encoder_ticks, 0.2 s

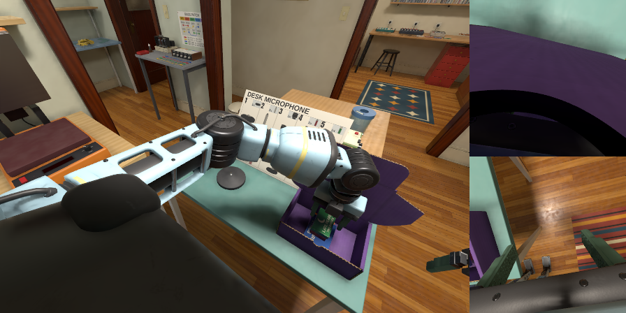R joints 113 52 -103 106 79 -71 54, 521 -264 933, 21 2 -98, 5 -100 -1, 98. L joints 103 8 -97 72 85 -78 65, 536 4 879, 1 -2 -100, 1 -100 2, 66. Torso joints 456. Base. Head 37 42. Camera 150 50 1379, 59 45 -67, 61 -80 0
3335,2634,872,3252,2945,1240,2663,98,3217,2138,939,2862,3019,1158,2790,66,456,0,0,2048,2473,2528

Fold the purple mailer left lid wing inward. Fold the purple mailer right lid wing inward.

3346,2627,884,3243,2973,1235,2573,94,3259,2174,965,2923,3034,1133,2774,66,456,0,0,2048,2472,2528
